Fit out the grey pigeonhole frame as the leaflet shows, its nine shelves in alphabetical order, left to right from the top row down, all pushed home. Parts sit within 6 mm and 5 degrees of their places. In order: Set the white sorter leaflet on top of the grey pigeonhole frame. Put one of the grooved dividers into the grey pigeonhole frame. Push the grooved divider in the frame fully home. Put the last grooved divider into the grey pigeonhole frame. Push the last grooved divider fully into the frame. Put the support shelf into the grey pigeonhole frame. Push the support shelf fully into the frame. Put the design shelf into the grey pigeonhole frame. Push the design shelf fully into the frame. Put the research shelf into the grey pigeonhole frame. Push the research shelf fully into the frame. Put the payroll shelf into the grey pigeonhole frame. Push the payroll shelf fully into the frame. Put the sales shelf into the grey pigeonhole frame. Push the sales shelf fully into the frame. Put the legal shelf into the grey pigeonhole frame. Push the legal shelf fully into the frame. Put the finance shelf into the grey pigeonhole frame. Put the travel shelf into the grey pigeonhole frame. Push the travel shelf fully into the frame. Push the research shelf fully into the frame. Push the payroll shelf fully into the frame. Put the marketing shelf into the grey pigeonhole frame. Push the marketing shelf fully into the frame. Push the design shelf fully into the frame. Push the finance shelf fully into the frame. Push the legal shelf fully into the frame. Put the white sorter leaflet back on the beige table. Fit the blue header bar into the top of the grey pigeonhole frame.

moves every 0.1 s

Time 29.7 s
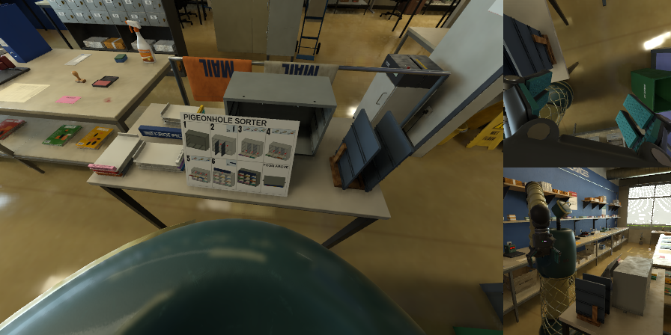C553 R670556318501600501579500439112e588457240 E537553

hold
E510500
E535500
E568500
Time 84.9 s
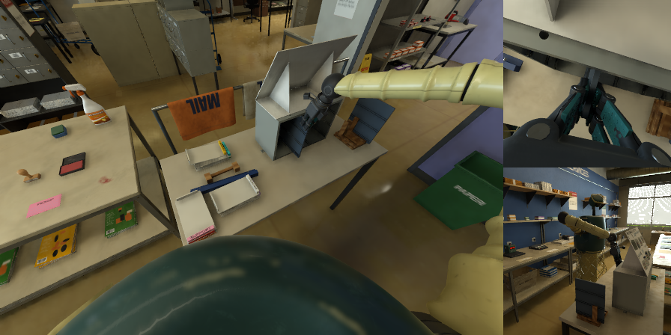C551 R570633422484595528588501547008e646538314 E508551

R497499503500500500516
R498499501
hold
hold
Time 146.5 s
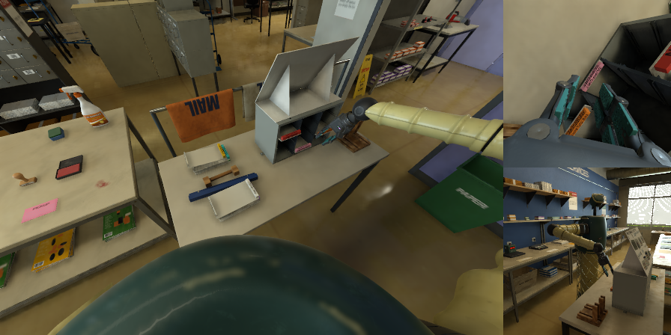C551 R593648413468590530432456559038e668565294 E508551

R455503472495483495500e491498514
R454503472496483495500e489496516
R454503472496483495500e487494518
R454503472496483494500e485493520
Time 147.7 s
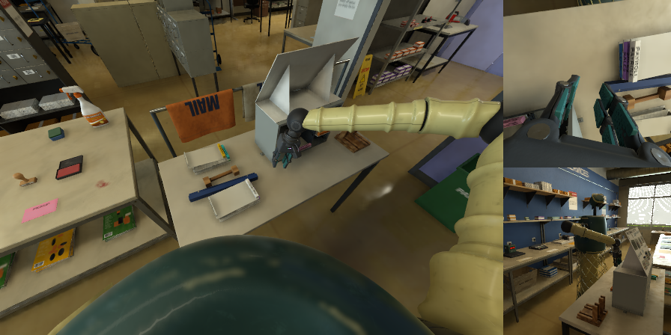C551 R533653378484599500401484494038e644557322 E508551

R457504474501484494500e466493527
R457504474501483494500e461494528
R458506475501483494500e460495527
R460509476501484494500e458496526
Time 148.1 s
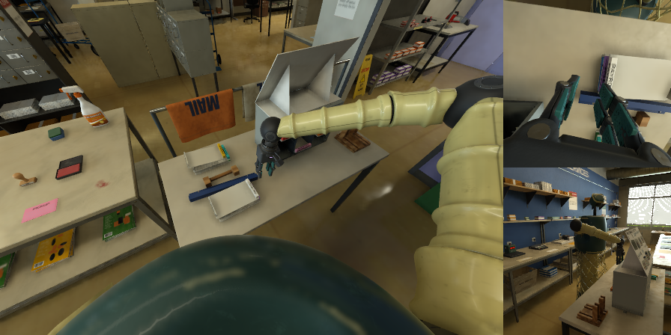C551 R515656367494600499405494469038e628555334 E508551

R463511478502485495500e461499523
R472513482502488496500e468503518
R482514488501492497500
R491512494500495499500
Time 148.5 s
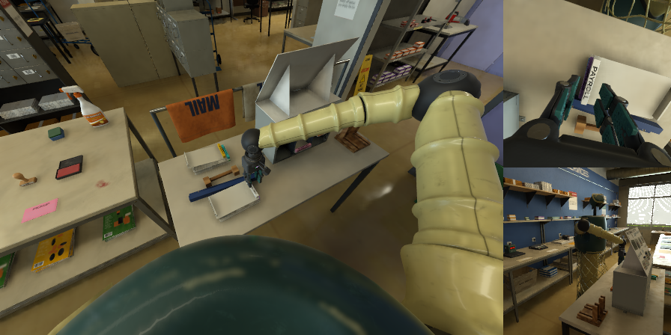C551 R504661360500600501411500455038e614555343 E508551

R496510497
R499507499
R500504500
hold
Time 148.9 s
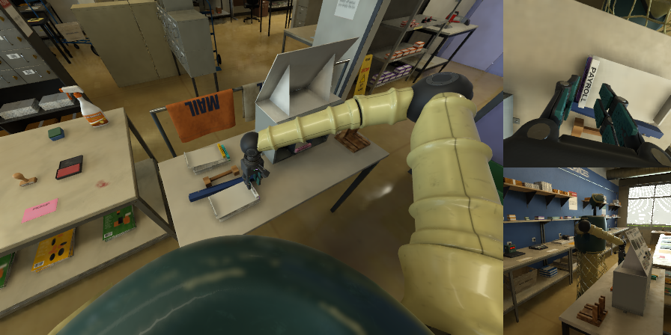C551 R503664360500600500411500453038e612557344 E508551

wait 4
R500500500
hold
hold
R500511500e498508502
R499521499500500500492e496515504
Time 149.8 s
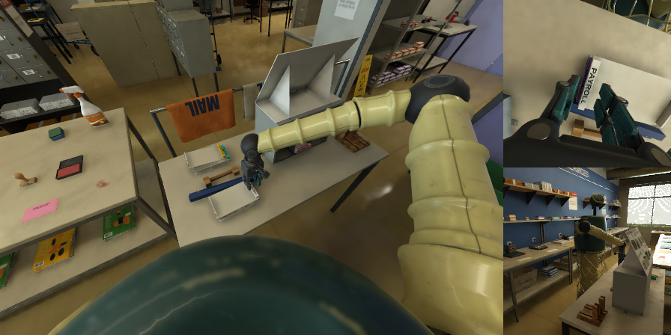C551 R503666360500600500411500454038e612558344 E508551

R499522499e495514504
R500517500e498511502
R500514500e497509502
R500512500e497507502
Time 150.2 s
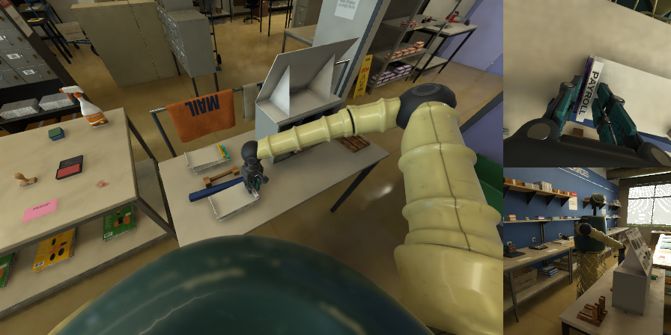C551 R503675360500600500411500454030e610564345 E508551

R500507500e498504501
R500503499e499504500
hold
R500500500500500500470
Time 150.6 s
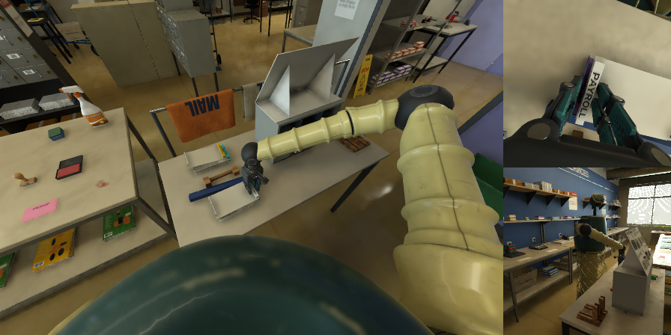C551 R503677360500600500411500454030e610565346 E508551

hold
hold
hold
hold
hold
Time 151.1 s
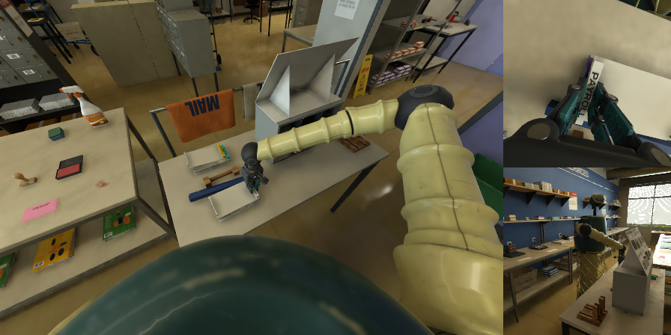C551 R503677360500600500411500454014e610565346 E508551

R501488499
R504478499500502500500
R515475500500508500500e520486489
R528479501500513500500e530490484
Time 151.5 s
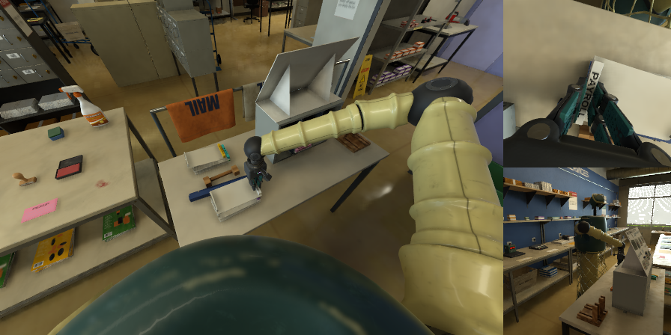C551 R509668360500600501408500461014e614559343 E508551

R538485501500516500500e538491479
R542490502500518500500e538492477
R544493501499519500500e540495474
R545493502499518500500e540495472
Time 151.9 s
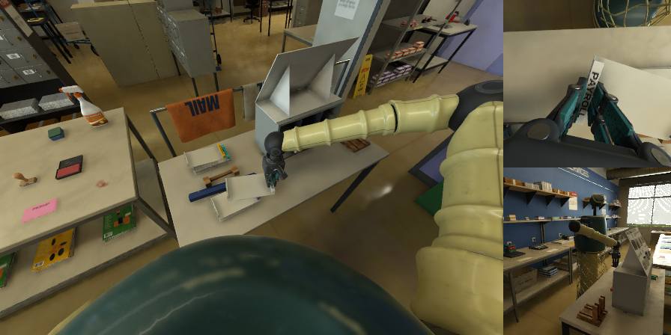C551 R527664360500600501401500488014e631556333 E508551

R546496503500518500500e538497471
R548496504500518500500e537496469
R548497504500518500500e536499468
R547497505500518500500e533501468
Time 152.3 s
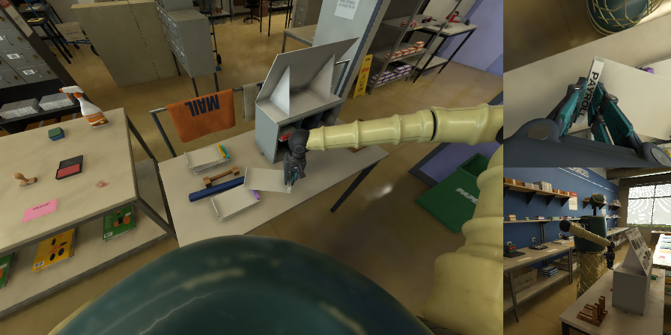C551 R546663361499600501401499512014e647555319 E508551

R548498506500518500500e531501467
R548497506500519500500e530501466
R548497507500519500500e527501467
R547498507500518499500e523502470
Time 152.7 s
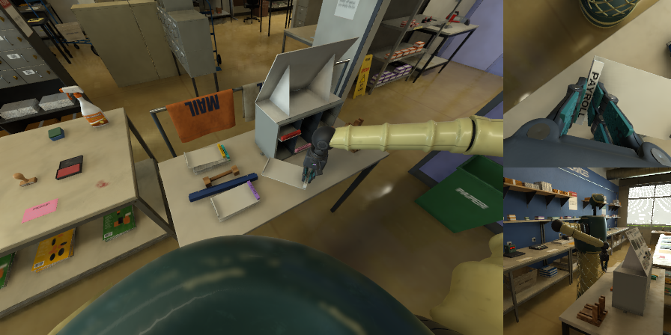C551 R567662364499600501408499540014e660556304 E508551

R545498508500518499500e520503472
R544497510500518500500e518503473
R542498511500518500500e516502475
R540498511500518500500e512503480
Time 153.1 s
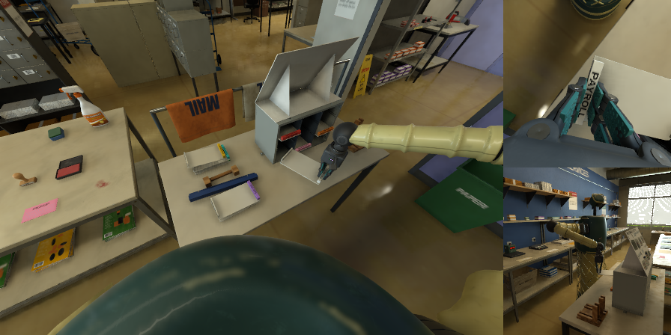C551 R589661369500600501425499566014e668557292 E508551

R538498513500518500500e511503482
R536498515500518500500e508503486
R530498517500517499500e504502493
R524498520501516499500
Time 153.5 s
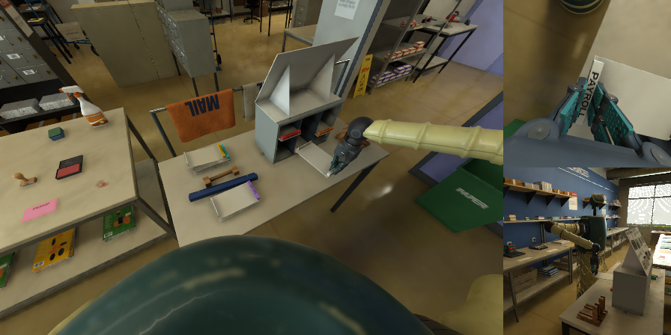C551 R603660375500600500443500582014e672558286 E508551

R512498522501511500500
R500499521500506500500
R495499516
R494499511
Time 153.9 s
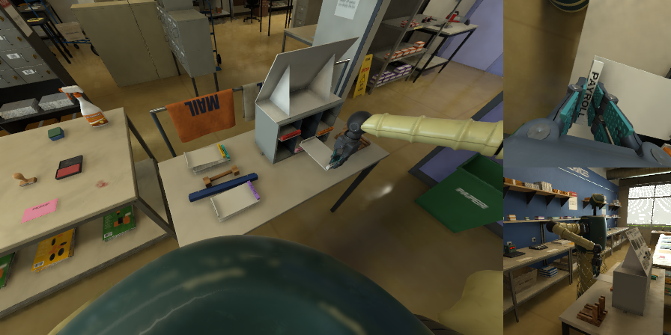C551 R606660383500600500453500588014e669558291 E508551

R496498506
R498498503501500500500
R498499502
R498500501501500500500
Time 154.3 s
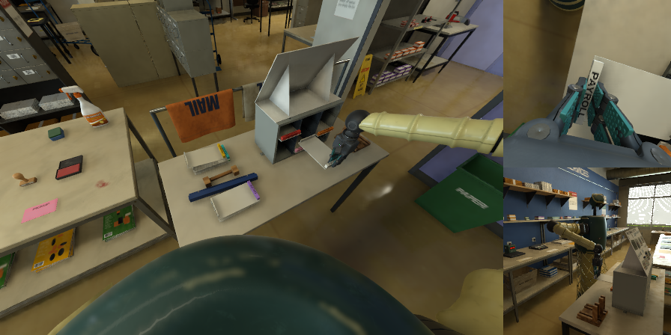C551 R605660385500600500453500588014e668557293 E508551

hold
R500499499
hold
hold
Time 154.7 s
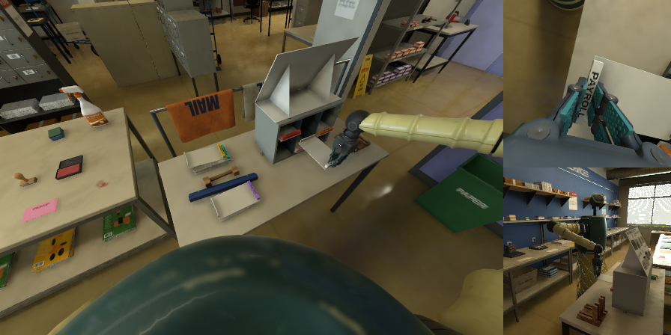C551 R605660385500600501453499588014e668557293 E508551

R497499504
R495499508e496503507
R494500509
R495500508
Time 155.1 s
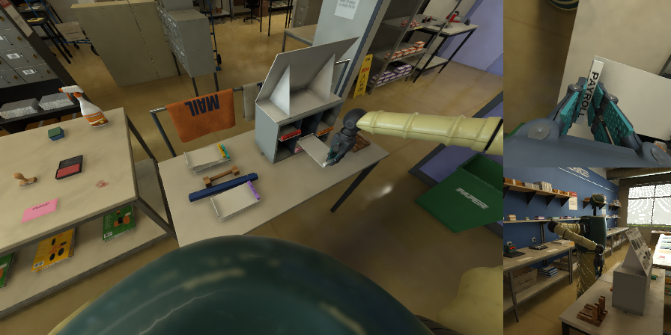C551 R603660388500600501453499588014e667558295 E508551

R497498505
hold
R499499500
hold
R499499501
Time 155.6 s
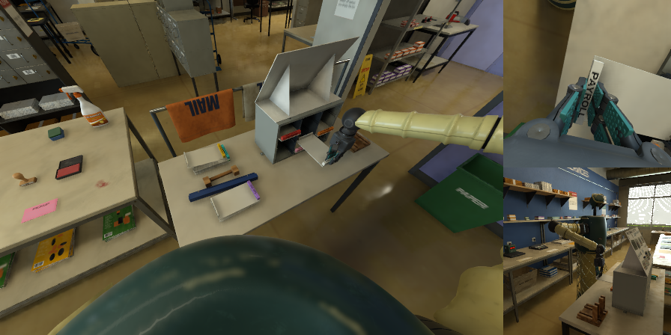C551 R603660389500600501453499588014e666558297 E508551

R494499510
R487499522
R482500532e480501528
R479500536500500500510e477504531
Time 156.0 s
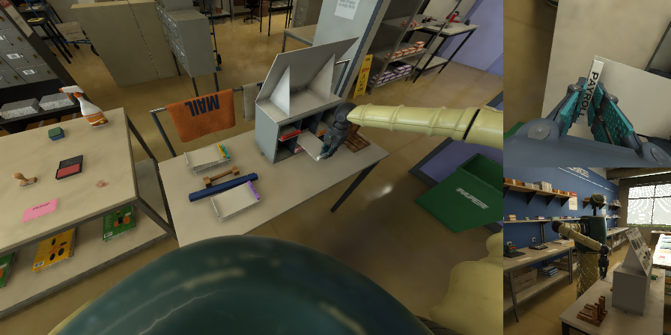C551 R598660398500600501453499588014e660558305 E508551

R481500534e477504529
R483499530e478504526
R484499528
R485499526502500500500
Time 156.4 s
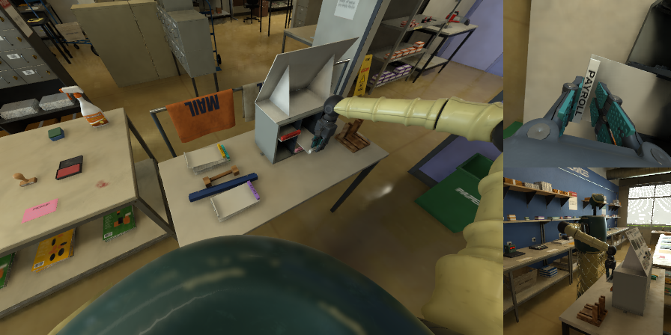C551 R590660414500600500453500588024e650559317 E508551

R489499519505500502500
R494498511509500504500
R496498507512500506500
R496498507515500508500
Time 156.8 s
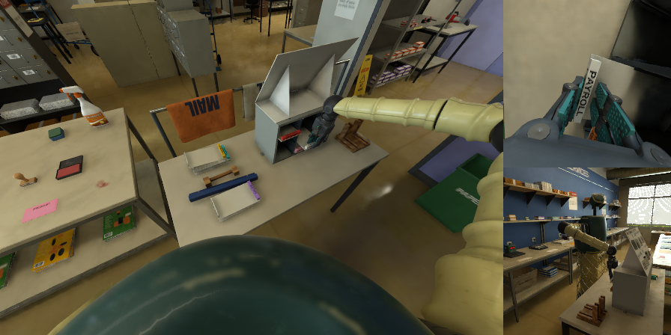C551 R587659419493599514454484587024e650560317 E508551

R495498508516500509500e521511479
R494497509516500509500
R495497509516500509500
R495497508516500509500
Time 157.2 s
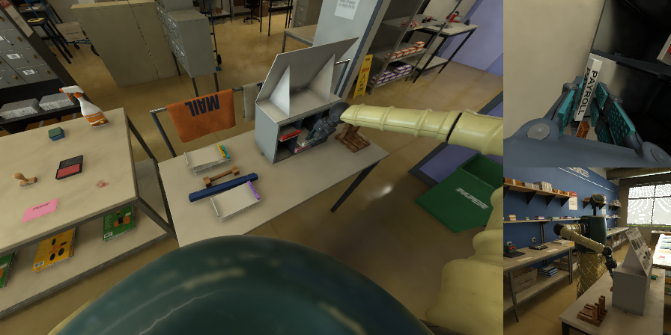C551 R585658423481591537457459580024e658564309 E508551

R495497506514500508500
R495498505511500506500
R496498507506500504500
R495499508503500502500
